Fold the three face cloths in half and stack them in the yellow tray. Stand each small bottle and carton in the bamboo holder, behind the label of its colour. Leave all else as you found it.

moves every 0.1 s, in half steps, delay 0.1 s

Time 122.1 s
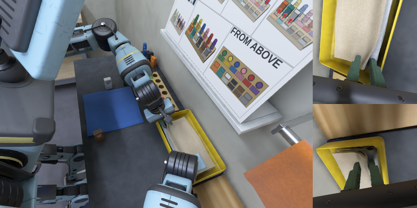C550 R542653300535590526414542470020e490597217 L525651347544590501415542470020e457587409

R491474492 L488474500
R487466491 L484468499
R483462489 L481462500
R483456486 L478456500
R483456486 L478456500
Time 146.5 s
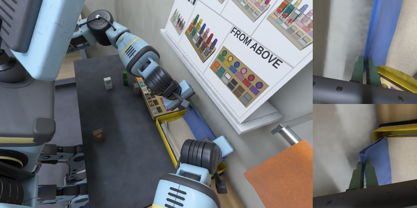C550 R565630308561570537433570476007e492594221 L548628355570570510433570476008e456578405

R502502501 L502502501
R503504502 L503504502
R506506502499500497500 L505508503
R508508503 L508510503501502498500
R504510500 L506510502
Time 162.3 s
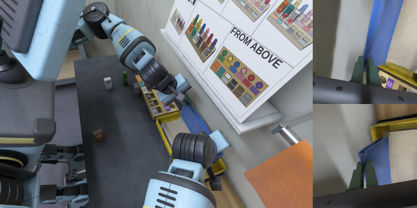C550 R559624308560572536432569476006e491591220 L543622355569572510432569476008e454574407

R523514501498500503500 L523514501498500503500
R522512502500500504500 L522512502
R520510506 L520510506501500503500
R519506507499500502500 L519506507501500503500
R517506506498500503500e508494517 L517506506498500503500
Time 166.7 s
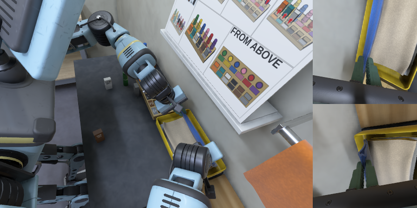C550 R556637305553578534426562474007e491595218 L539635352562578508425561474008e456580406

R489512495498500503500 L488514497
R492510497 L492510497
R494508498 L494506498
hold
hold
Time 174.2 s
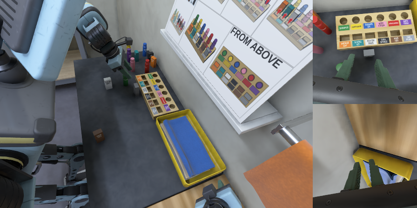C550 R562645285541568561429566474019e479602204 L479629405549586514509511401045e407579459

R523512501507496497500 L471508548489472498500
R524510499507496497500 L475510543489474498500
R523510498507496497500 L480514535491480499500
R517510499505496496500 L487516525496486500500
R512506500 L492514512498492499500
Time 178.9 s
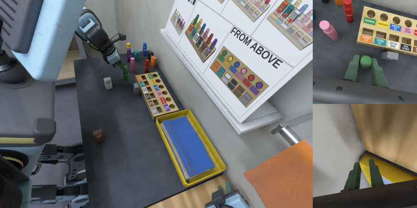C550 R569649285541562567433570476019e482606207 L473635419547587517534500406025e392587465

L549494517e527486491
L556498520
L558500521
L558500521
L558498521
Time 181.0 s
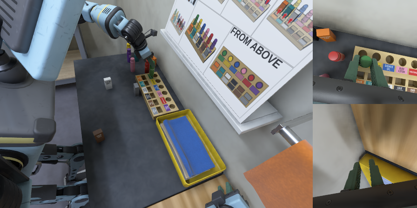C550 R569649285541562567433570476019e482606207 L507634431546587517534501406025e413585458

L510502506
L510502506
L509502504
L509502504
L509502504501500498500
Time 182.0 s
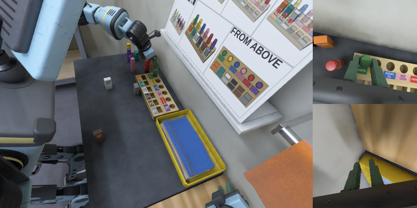C550 R569649285541562567433570476019e482606208 L512636434547587517534501406025e416586457

L500510500
L498510499
L498510499
L500512500
L500512500
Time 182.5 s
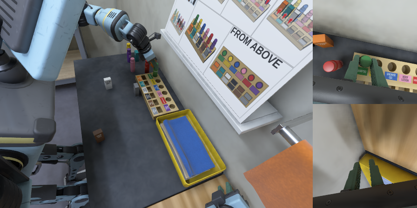C550 R569649285541562567433570476019e482606208 L512639433547587518533501406025e416587457

L500510500
L500510500
L500510500
L500510500
L500508500
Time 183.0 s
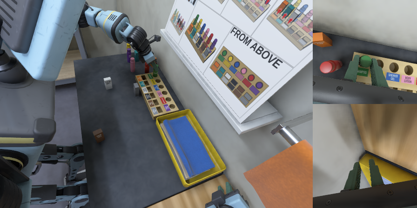C550 R569649285541562567433570476019e482606208 L512642433547586518533501406025e416589457

L500506500
hold
L500500500
hold
hold
hold
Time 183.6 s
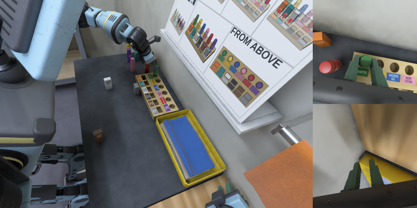C550 R569649285541562567433570476019e482606208 L512642434547587518534501406025e416589457

hold
hold
L500500500500500500510
L499500502500500500509
hold
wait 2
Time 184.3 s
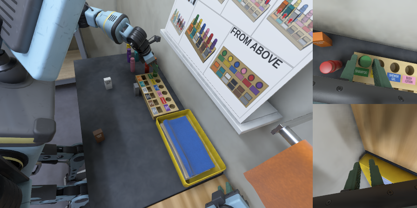C550 R569649285541562567433570476019e482606208 L512642434547587518533501406034e416589457

hold
L500496500
L498490499
L498482499
L498476499
L497468498
L494464498499500502509
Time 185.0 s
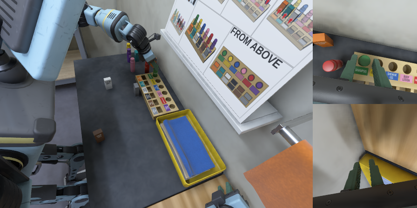C550 R569649285541562567433570476019e482606208 L512639433547587517534501406034e416588457

L488466504
L481470514
L473478530
L466488542
L461498553
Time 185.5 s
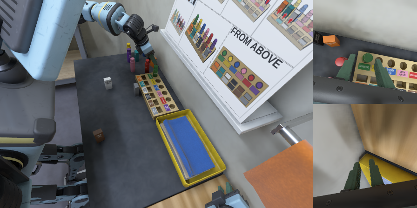C550 R569649285541562567433570476019e482606208 L507630437546587517533501406043e411585459

L459500559e444510521
L458500561498500499500e440508519
L458500558e443506515
L458500558e446512513
L459500559e447516511
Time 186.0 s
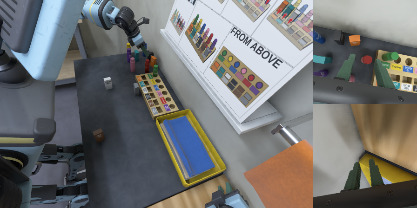C550 R569649285541562567433570476019e482606208 L496630452547587516533500406043e396588464

L458502561e451518509
L458500561e451512506
L459500559
L459500559
L459500559
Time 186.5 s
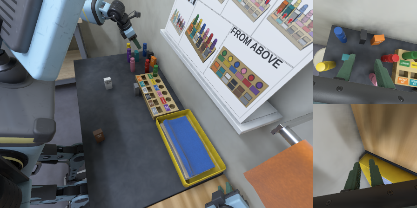C550 R569649285541562567433570476019e482606208 L484630469547587516533500406043e382592466

L458500561
L459502559
L462504556
L473510542
L482518529
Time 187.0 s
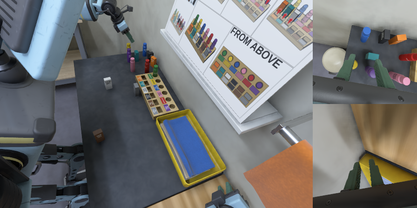C550 R569649285541562567433570476019e482606208 L473630486547587516533500406043e372595467

L490518515
L497514505501500498500
hold
hold
hold
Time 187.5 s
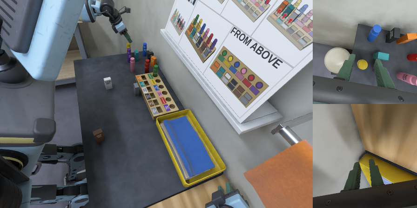C550 R569649285541562567433570476019e482606208 L470634490547587516533500406043e369597466

L498504499
L497508498
L495514497
L493520496
L492524497502500501500
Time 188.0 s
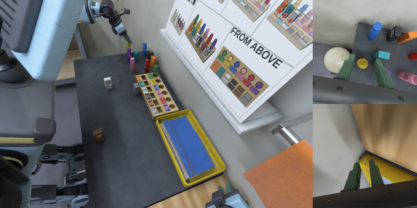C550 R569649285541562567433570476019e482606208 L470636489547587517533500406043e368598466

L492526497
L497526498
L498524499
L500518500
L500512500
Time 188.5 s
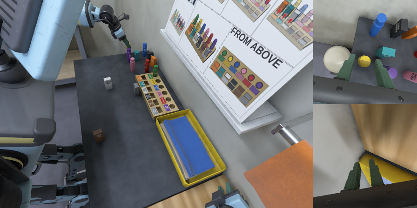C550 R569649285541562567433570476019e482606208 L468643489546587517533501406043e366599466

L500506500
hold
hold
L500500500500500500496
hold
L500500500500500500496
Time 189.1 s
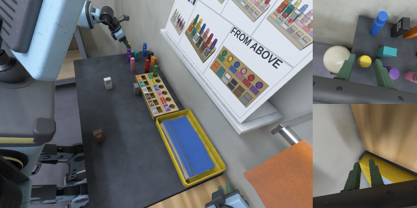C550 R569649285541562567433570476019e482606208 L468644489547587517533501406039e366599466

hold
L500500500500500500496
hold
L500500500500500500496
hold
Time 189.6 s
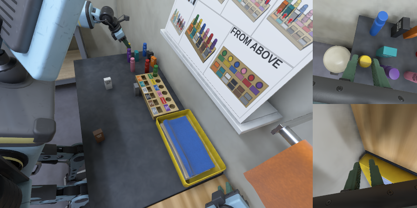C550 R569649285541562567433570476019e482606208 L468644489547587517533501406031e366599466

L500500500500500500496
hold
L500500500500500500496
hold
L500500500500500500496
L500500500500500500505
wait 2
L500492500
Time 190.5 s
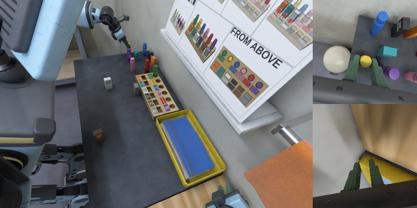C550 R569649285541562567433570476019e482606208 L468644489547587517533501406025e366599466

L500484500
L500474500500500500505
L502462501
L500454500
L500452500
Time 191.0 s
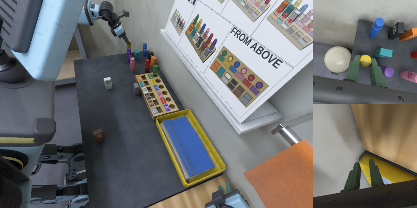C550 R569649285541562567433570476019e482606208 L468637489547587517533501406022e367599466

L502450501
L502452501
L500452500e506484499
L501454498e507480497
L506462487498498499500
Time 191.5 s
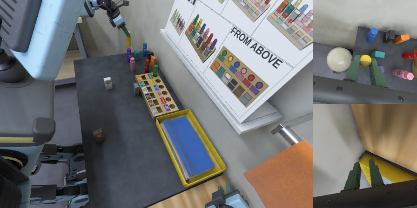C550 R570649285541562567433570476019e482605208 L468624489547587517533501406022e368596466

L512472474
L521482456500500500500
L527492439
L530498431
L530500431
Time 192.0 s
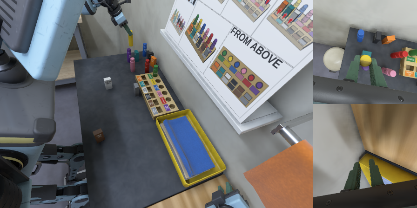C550 R569649285541562567433570476019e482606208 L473618477547587517534500406022e372592466

L530502431
L531502430
L531500430
L531500430e539476494
L531502430e543474492
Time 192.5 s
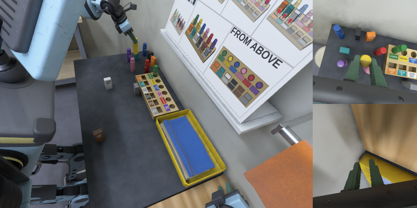C550 R569649285541562567433570476019e482606208 L482619458547587517534500406022e382589466

L533502431
L532512435
L533520438
L533530441
L536534445
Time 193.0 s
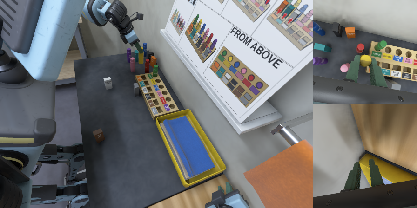C550 R569649285541562567433570476019e482606207 L491622440547586517534500406022e395585464

L536536447
L536532452
L537526457e551494480
L537520462
L537514464
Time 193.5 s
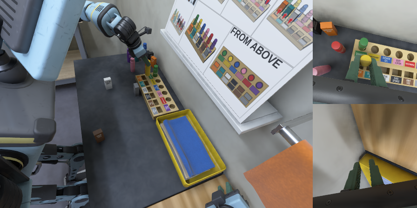C550 R570649285541562567433570476019e482606207 L502630426547586517534500406022e409584459

L534514470
L524508477
L514506485
hold
L503500499
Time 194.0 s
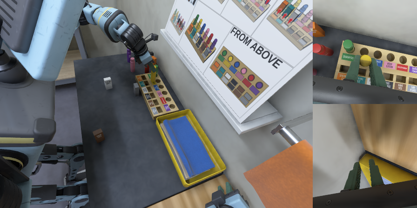C550 R569649285541562567433570476019e482606208 L508633420547586517534500406022e419585455

hold
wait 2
L504500500
L508500503
L511500502
L512500503
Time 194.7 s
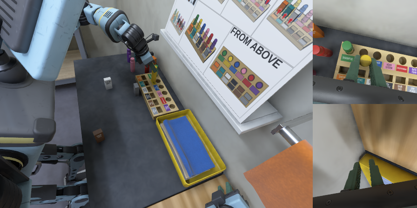C550 R569649285541562567433570476019e482606208 L510633420547586517534500406022e420585454

L512502503
L509502504499502502500
L509502504
L511500502
L511500502
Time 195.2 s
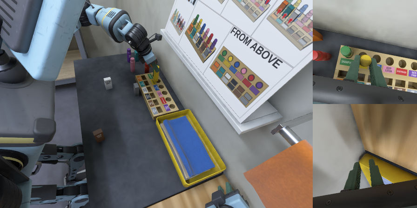C550 R569649285541562567433570476019e482606208 L513634421547587516533500406022e421585453

L509502504
L509504504
L509504504
L506506502
L503508499
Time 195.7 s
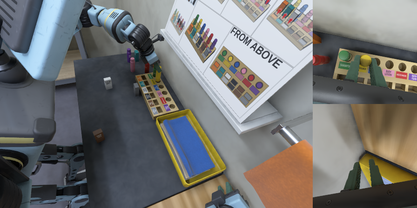C550 R569649285541562567433570476019e482606208 L515634422547587516533500406022e423586452

L500510500
L500512500
L500512500e501496498
L500512500502500501500e501496498
L500510500
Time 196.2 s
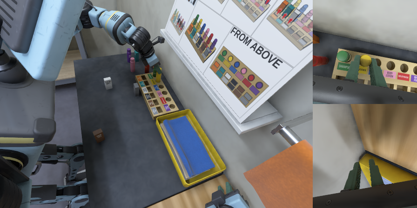C550 R569649285541562567433570476019e482606208 L516637422547587516533500406022e423586452

L500510500
L500510500
L498510499
L498510499
L500508500
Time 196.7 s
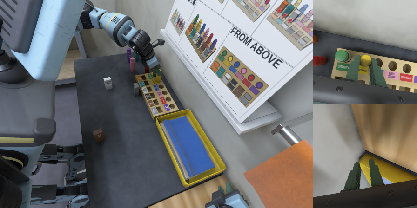C550 R569649285541562567433570476019e482606207 L516640422546587517533501406022e424587452

L500506500
L500504500
L500502500
L500504500
hold
L500500500
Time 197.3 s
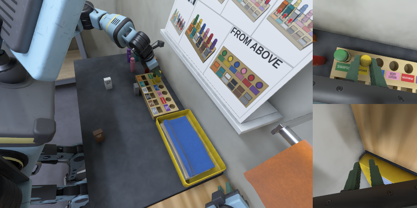C550 R569649285541562567433570476019e482606207 L516642422547587517533501406022e424588452

hold
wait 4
L500500500500500500510
L500500500500500500509
hold
hold
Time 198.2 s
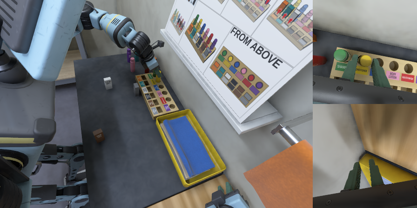C550 R569649285541562567433570476019e482606207 L516642422546587517533501406031e424588452

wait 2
L500496500
L500490500
L497480501
L496474500
L494468501498500499500
L492466505
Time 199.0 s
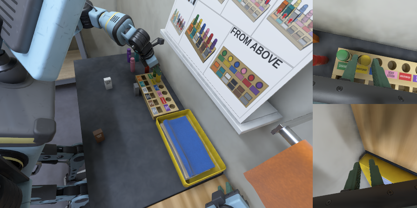C550 R569649285541562567433570476019e482606207 L515638422547587517533501406031e423587452

L486466517
L482474531
L481486552
L482494565500500500505
L482498572e458504521
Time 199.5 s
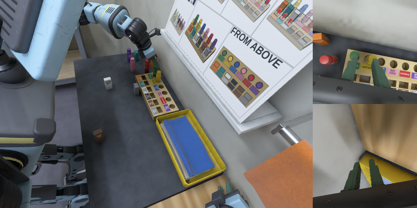C550 R569649285541562567433570476019e482606207 L511630429547587516533500406031e417585456

L482500572e459504519
L481500574e459510519
L481502574e464508515
L481502574
L482500572501498498500
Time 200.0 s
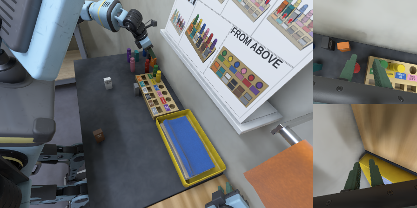C550 R569649285541562567433570476019e482606208 L506630449547587516533500406036e406587461

L482500572
L481502574
L480502575
L481500574
L481500574
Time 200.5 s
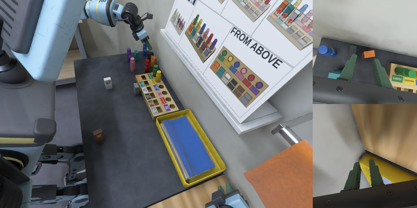C550 R569649285541562567433570476019e482606207 L501631469547587517534500406036e398590464

L484502573500500500507e486502503
L483502570e489502502
L484504566e490500501
L485512552e496508502
L493516533503500499500e499508502
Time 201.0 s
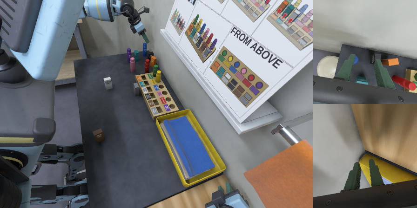C550 R569649285541562567433570476019e482606208 L496632489547587516534499406043e394592465

L496518517
L498512506
L500508500500500500500
hold
hold
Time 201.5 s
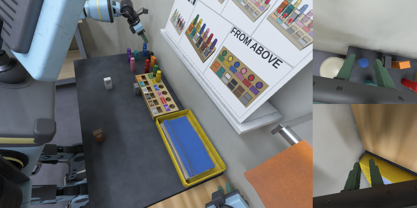C550 R569649285541562567433570476019e482606207 L495635493547587517534500406043e394593465

L500500500
hold
L500504500
L500510500
L500520500
L498526499
L498530499
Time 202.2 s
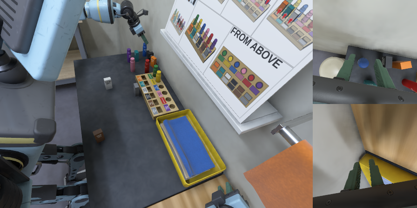C550 R569649285541562567433570476019e482606207 L495637493547587517534500406043e394594465

L500532500
L500532500
L500526500
L500520500
L500512500
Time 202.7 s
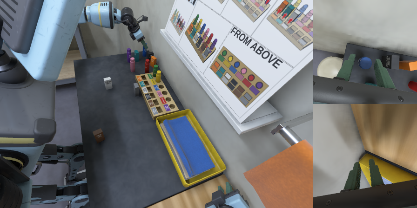C550 R569649285541562567433570476019e482606207 L495646493547587517534500406043e394597466

L500506500
hold
hold
L500500500500500500496
hold
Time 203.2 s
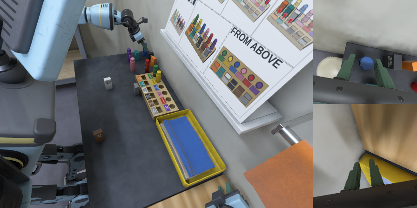C550 R569649285541562567433570476019e482606207 L495647493547587517534500406043e394597466

L500500500500500500496
hold
L500500500500500500496
hold
L500500500500500500496
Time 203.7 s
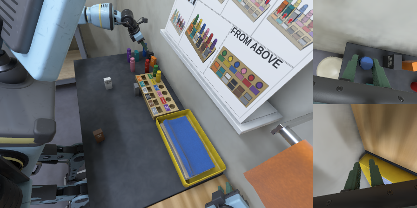C550 R569649285541562567433570476019e482606207 L495647493547587517534500406031e394597466

hold
L500500500500500500496
hold
L500500500500500500496
L500500500500500500505
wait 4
L500494500
L500484500
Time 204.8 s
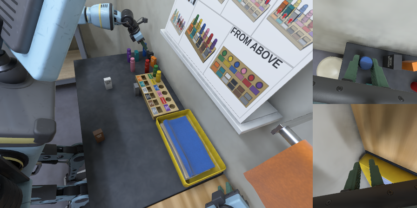C550 R569649285541562567433570476019e482606207 L495647493547587517534500406026e393597466

L500470500
L500462500
L500454500
L501450498
L503450499
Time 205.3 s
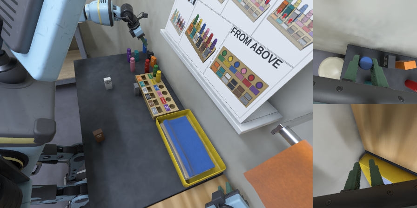C550 R569649285541562567433570476019e482606207 L495639493547587517534500406026e393595465

L502452501
L500452500e507480497
L500452496e505474496
L499462483e501484498
L498472466e496488500
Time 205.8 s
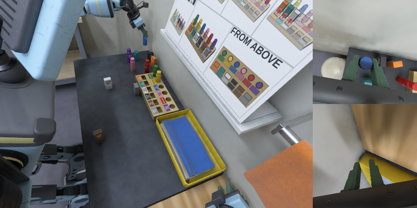C550 R569649285541562567433570476019e482606207 L495626493547587517534500406026e395590465

L497484446e492496502
L497492431e487496501
L495502426499500502500
L495500423
L494500420
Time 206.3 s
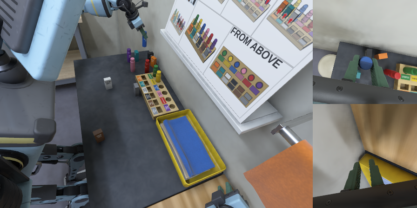C550 R569649285541562567433570476019e482606208 L494621478547587517534500406026e392588465

L496500421
L496500421
L496500421
L496500421e512488496
L498502422e516482494
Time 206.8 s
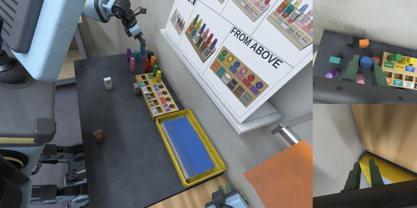C550 R569649285541562567433570476019e482606207 L493621456547587517534500406026e393587465

L504510427
L511518428
L518524431499502502500
L523530434
L527534436
